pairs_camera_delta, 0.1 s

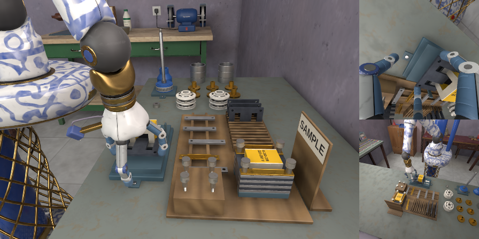R -99 87 512, 5 78 62, 8 -62 78, 101, tips 0 -56 148, 53 25 147, -54 26 147. Base. Camera 355, -3 -88 -47

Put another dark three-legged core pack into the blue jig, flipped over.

position x=+1 y=-5 z=+9 rotation rx=+3.3 ry=+0.1 rz=-0.4 grip=-15 thumb thumb_x=+0 thumb_y=+0 thumb_z=+0 index index_x=-12 index_y=-1 index_z=+0 middle middle_x=+12 middle_y=-1 middle_z=+1 | base forward=+0 left=+0 turn_left=+0.0
